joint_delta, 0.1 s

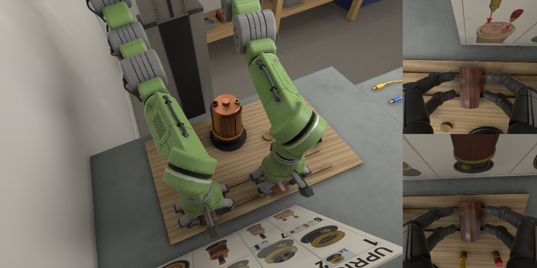R joints -4 54 27 17 43 -123 136, 698 -155 26, 0 0 -100, 0 -100 0, 49, tips 18 -33 131, 18 32 131, -18 32 132, -18 -32 132. L joints -14 65 13 18 40 -118 143, 697 49 25, 0 0 -100, 0 -100 0, 49, tips 19 33 132, 18 -32 131, -18 -32 132, -18 32 131. Torso joints 619. Base. Camera 880 -155 620, -58 10 -81, 35 93 -13

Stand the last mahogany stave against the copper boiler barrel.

R500493495506493512493499i500500500m500500500r500500500 L499502485503491517491501t500500500i500500500m500499500r500500500 B500500500
